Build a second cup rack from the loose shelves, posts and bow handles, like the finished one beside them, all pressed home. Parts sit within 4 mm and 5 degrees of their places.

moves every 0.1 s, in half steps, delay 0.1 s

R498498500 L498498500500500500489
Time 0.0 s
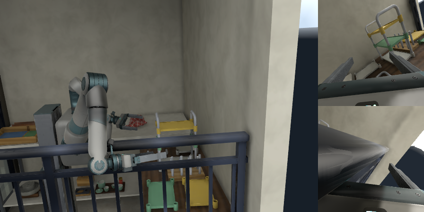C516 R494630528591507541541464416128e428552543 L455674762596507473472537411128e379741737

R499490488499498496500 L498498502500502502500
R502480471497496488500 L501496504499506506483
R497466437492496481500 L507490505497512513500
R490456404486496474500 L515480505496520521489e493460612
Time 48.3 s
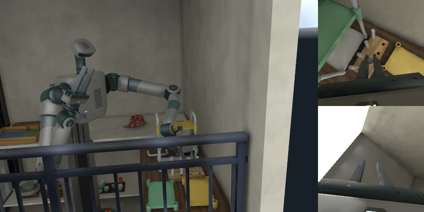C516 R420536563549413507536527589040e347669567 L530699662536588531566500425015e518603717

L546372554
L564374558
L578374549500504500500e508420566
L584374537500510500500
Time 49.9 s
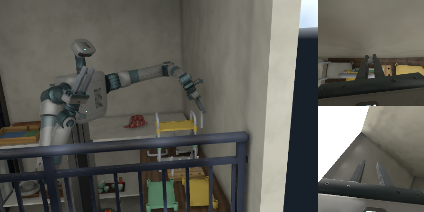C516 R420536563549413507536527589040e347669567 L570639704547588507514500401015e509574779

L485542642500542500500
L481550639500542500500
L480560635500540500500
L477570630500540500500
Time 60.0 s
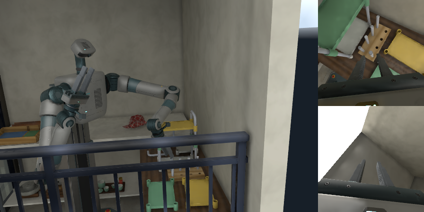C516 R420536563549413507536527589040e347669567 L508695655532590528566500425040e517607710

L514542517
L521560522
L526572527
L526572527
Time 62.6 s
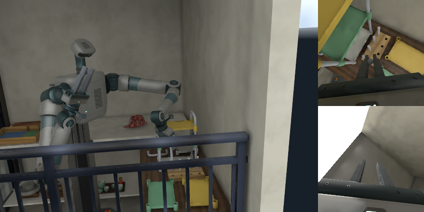C516 R420536563549413507536527589040e347669568 L514679663534590527563500422015e520594723

L494350546500520500500e505408562
L495352552500522500500e500396567
Re507500503 L498354558502522500500e493384573
L501356563502524500500e485372581
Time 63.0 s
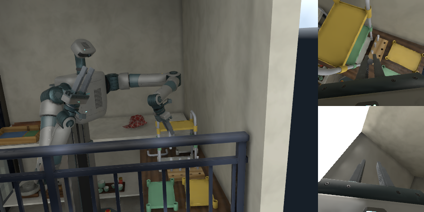C516 R420536563549413507536527589040e347669567 L513659669536590523555499416015e521583730

L505362572502524502500e475380595
L511368581502524502500e467396615
L522380593500524502500
L530394604500524500500
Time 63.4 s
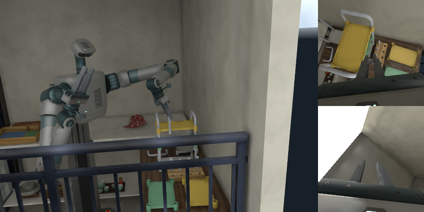C516 R420536563549413507536527589040e347669567 L514635681539590518542500409015e517561751

L541412616500524500500
L547428625502526500500
L551444634502526500500
L552460638502526498500e421548666
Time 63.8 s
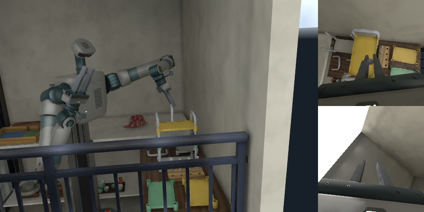C516 R420536563549413507536527589040e347669567 L520622696541591513531500405015e511560770

L549484641502524498500e412564664
L546510639500524498500e404578652
L537542633502524500500
L528572623502526500500
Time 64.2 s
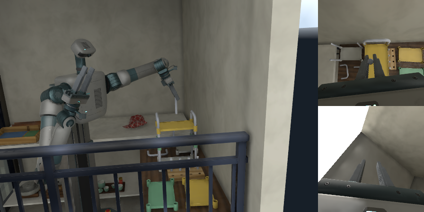C516 R420536563549413507536527589040e347669567 L528618717542590507517500402015e498569796

L516598605502526500500
L507618589500526498500
L499630572500524498500
L492636559500522498500
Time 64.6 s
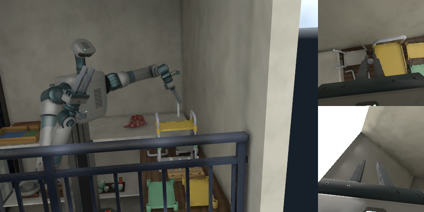C516 R420536563549413507536527589040e347669567 L533634736543590501502500400015e478586818

L488642548500522500500
L486644540500522500500
L485646534500522500500e451520527
L484648530500520498500
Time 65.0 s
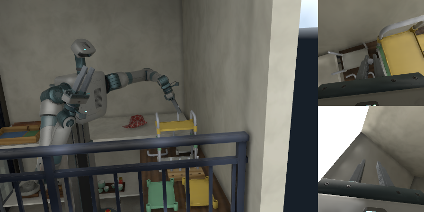C516 R420536563549413507536527589040e347669567 L532657744543590496490500400015e467590825

L483650526500516498500
L483650524500512500500
L485648517e541486479
L486640513e560484467
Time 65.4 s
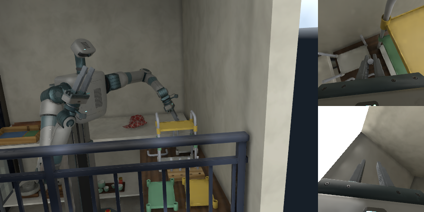C516 R420536563549413507536527589040e348669568 L530681748543590492482500402015e467591825

L489618506e563488462
L491588504e554498468
L494552501
hold
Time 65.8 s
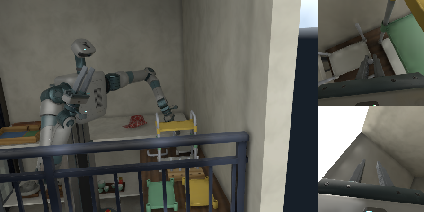C516 R420536563549413507536527589040e347669567 L529699750542590492481500402015e475589820

hold
hold
hold
hold
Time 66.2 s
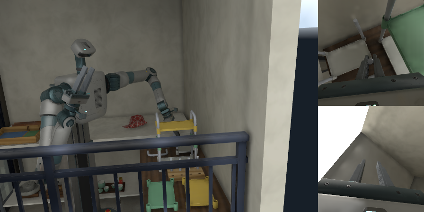C516 R420536563549413507536527589040e347669567 L529701750542590492481500402015e476589819

hold
hold
L497496497
hold
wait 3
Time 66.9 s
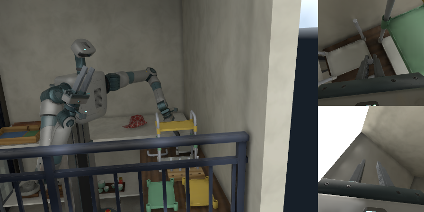C516 R420536563549413507536527589040e347669567 L529701749542590492481500402015e476589819

L498506498
L496518499
L496528499
L496534501
L498534500
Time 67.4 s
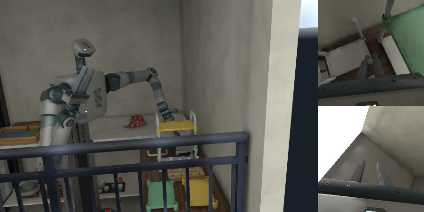C516 R420536563549413507536527589040e347669567 L529704749542590492481500402015e479590817

L496534501
L498532500
L498528498
L498526500
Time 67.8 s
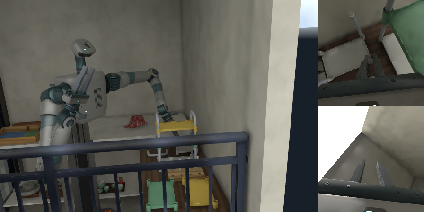C516 R420536563549413507536527589040e348669568 L529708749542590492481500402015e481591815

hold
hold
hold
hold
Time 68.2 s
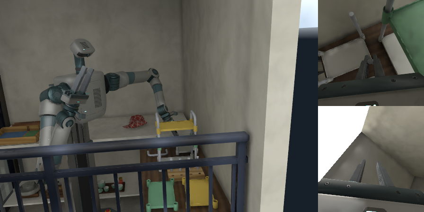C516 R419536563549413507536527589040e348669568 L529709749543590492481500402016e482591815

L496520501
L496518501
L496508501
L496500501498500502531
L496498501
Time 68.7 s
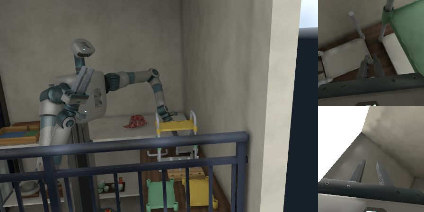C516 R419536563549413507536527589040e348669568 L529709749543590492481500402015e482591815

hold
L498492498500500500500
hold
hold
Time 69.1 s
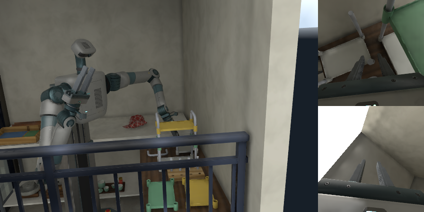C516 R420536563549413507536527589040e347669567 L529709749542590491481499402046e481591815

L498498500
hold
hold
hold
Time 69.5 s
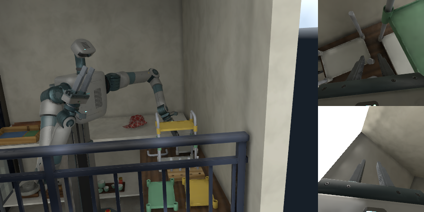C516 R420536563549413507536527589040e347669567 L529709749542590491481500402046e481591815

hold
R492508493499500504500 L492484502
R491520488498500511500 L484468503
R487540476499500523500 L470438504
R481556467497500535500 L459410507
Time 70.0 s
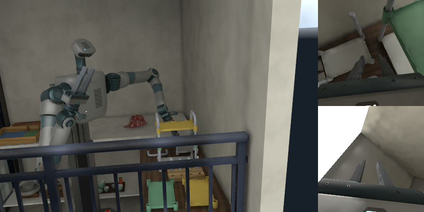C516 R420537562552415507535529589040e343669567 L528707750542590491481500402046e478590818

R478568464497502544500 L457386507
R476572466496502550500 L462370506
R479574470497502552500 L474362503
R480572476497500552500e336420490 L484360503
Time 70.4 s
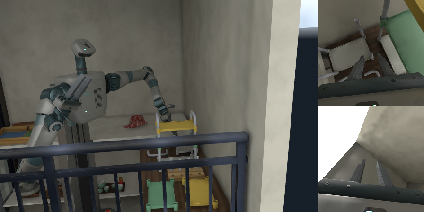C516 R417548557570429508528537589040e315661564 L522689751543590491481500402046e465586826

R479572480497500552500e353422501 L490362502
R476572485497502552500e367422508 L494370501
R473574487497502552500e376420512 L494394501
R469576490497502552500 L496422501
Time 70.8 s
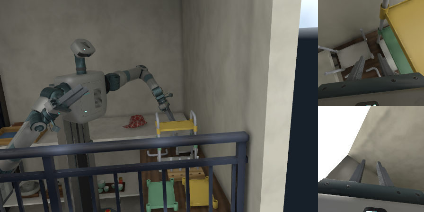C516 R414558554585448508518544588040e298652564 L521671751542590491481500402046e458584830

R469578490497502552500 L496454501
R472580492497502552500
R474584491496502550500
R476586491498500547500
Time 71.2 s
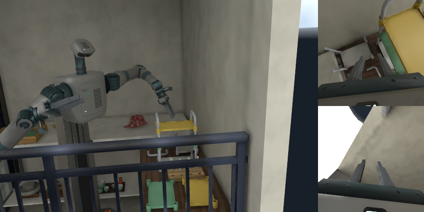C516 R409572552597477508505549587040e278638568 L520661751542590491481500402046e455584831

R480576492498500539500
R482560494498500529500 L498498500
R489536496
R493518497500500508500
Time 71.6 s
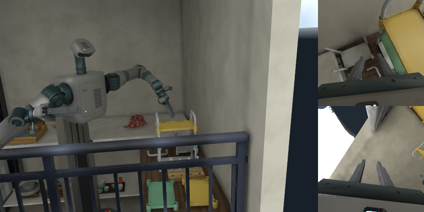C516 R406583550600497508495550587040e273633570 L520661751542590491481500402046e455584831

hold
hold
hold
hold
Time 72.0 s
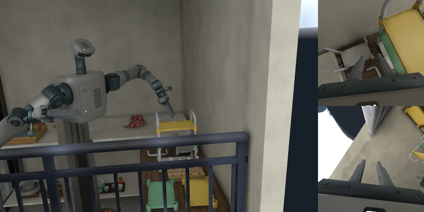C516 R406585550600500508493549587040e273633570 L520661751542590491481500402046e455584831

hold
hold
R500498500 L498500502
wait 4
B500500502
B500502509
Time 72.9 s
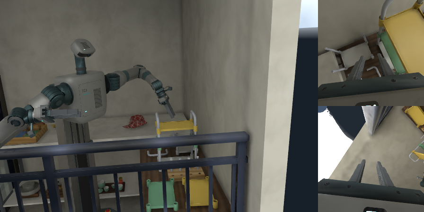C516 R406585550600500508493549587040e273633569 L520661751542590492481500402046e454584831

B499504518
B499506528
B499507538
B499509548
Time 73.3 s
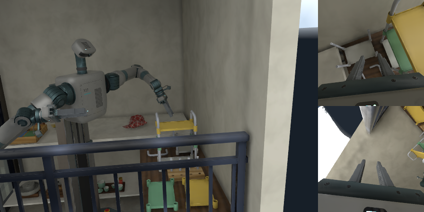C516 R417585555599500515487549586040e284633565 L516661764543590495488500401046e445584839

B498511556
B497513563
B497514569
B497514575
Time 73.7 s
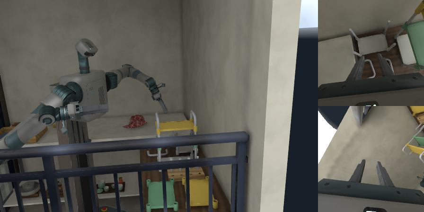C516 R443585571595500532472549582040e309633558 L504661794543590502506500400046e420584856

R497498503 B497515580
B496516584
B496517585
B497517586
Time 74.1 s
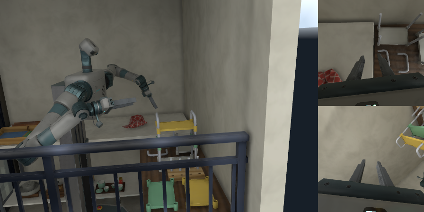C516 R468585595586500551456549575040e335633554 L482661825542590511526500403046e393584867

B497517586
B497516585
B496516583
B497515579
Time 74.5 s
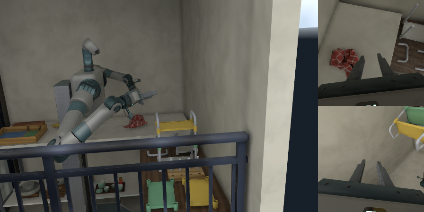C516 R491585629571500570439549562040e372633558 L450661857538590520548500412046e352584875

B497515574
B497513567
B497512560
B498510553
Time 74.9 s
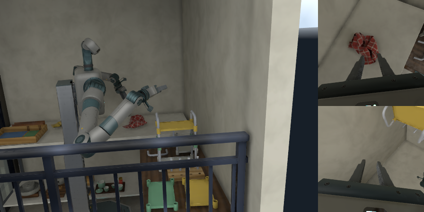C516 R504585665554500584427550547040e408633571 L413661878532590528567499426046e309584873

B499509545
B499507535
B499505525
B500503515
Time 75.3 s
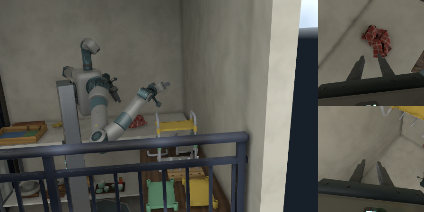C516 R507585682545500589423550539040e420633578 L395661884530590532574499433046e294584870

hold
hold
hold
hold
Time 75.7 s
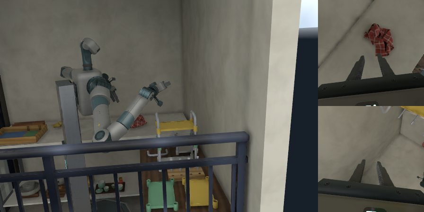C516 R508585685544500590422549538040e424633580 L392661885529590532575500434046e290584869

hold
hold
R498514492496500501500
R500532482493500504500
R502566463485500507500
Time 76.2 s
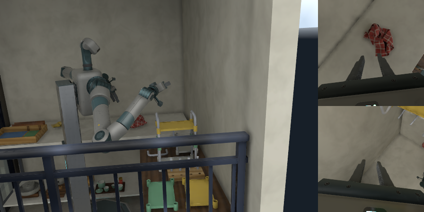C516 R508587684544501590422550537040e423633580 L392661885529590532575500434046e290584869

R503594448476500511500
R503618436468500515500
R503632428465500518496
R504638425461500521500
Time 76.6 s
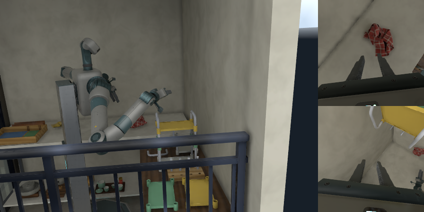C516 R509603675543517589418549531036e416635580 L392661885529590532575500434046e290584869

R504642423459500521497
R504642421456500522500
R503642420454500522497
R503642420454502522500
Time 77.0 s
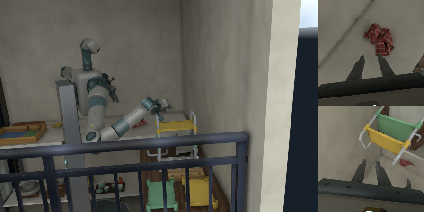C516 R509622665540537584414545522030e412633579 L392661885529590532575500434046e290584869

R503640420454502522497
R503640420454502524500
R501638420452502525497
R501638420452500525500e524462487
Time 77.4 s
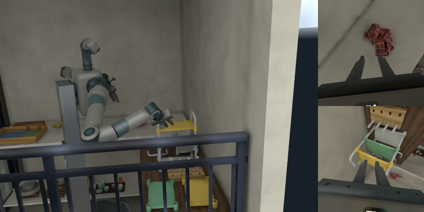C516 R510647651534563570408537511024e411625575 L392661885529590532575500434046e290584869

R501636420452502523500e527478494
R501636420454502522500
R501634418454502522500
R501634418454502522500
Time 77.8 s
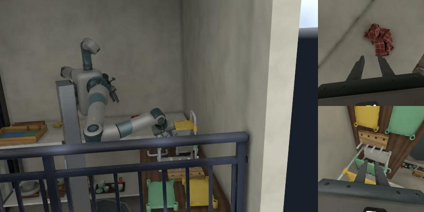C516 R511668639525582552404527504024e415621574 L392661885529590532575500434046e290584869

R498634416454500522497
R500634414453500520500e553478501
R500632414455500520500e559482506
R500632416457502519500
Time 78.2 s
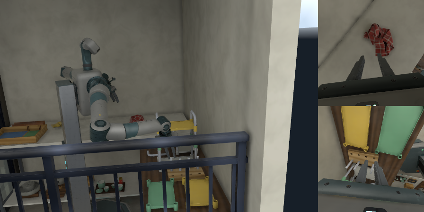C516 R511690626514594530401515498021e423617573 L392661885529590532575500434046e290584869

R500630422459502519500
R498624433463502516500
R498614445466502513500
R497598460472500510500
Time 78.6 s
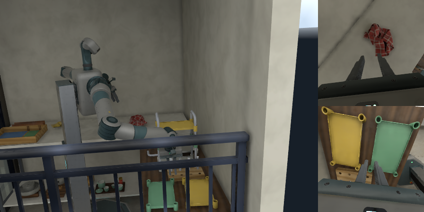C516 R511710615504599510400505497021e436613575 L392661885529590532575500434046e290583869

R496578472477500509500
R496556482
hold
R497514497496500501500
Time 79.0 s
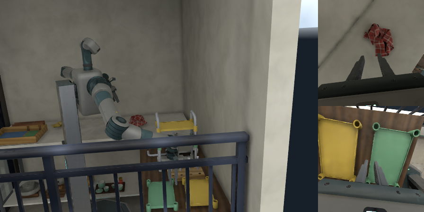C516 R511721612500600501400500497021e441616578 L393661885529590532575500434046e290583869

hold
hold
hold
hold
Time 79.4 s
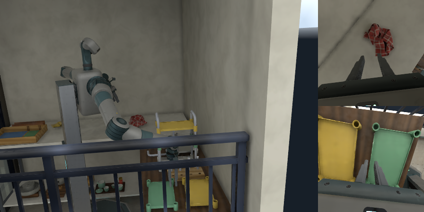C516 R511721612500600500400500497021e442617579 L392661885529590532575500434046e290583869

R498510500
R498524500
R498546500
R498562500
R498562500
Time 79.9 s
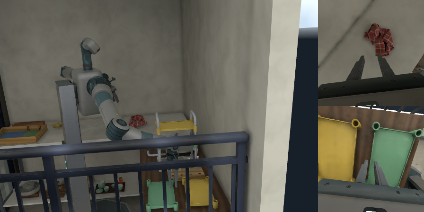C516 R511726612500600500400500497021e441622581 L392661885529590532575500434046e290583869

R498550502
R500530502
hold
hold
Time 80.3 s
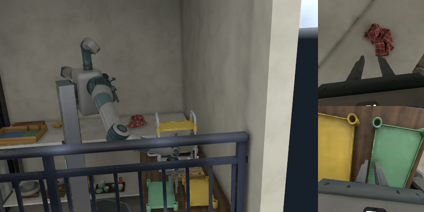C516 R511734612500600500400500497021e441628583 L392661885529590532575500434046e290583869

hold
hold
R498498498502500500479
hold
hold
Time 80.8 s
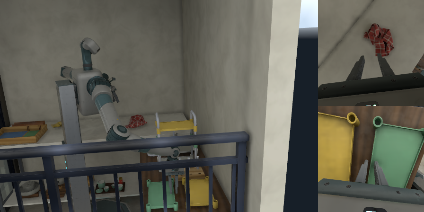C516 R511734612500600500400500497003e441628583 L392661885529590532575500434046e290583869

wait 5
R500498500
hold
hold
hold
R498482500
R498464502
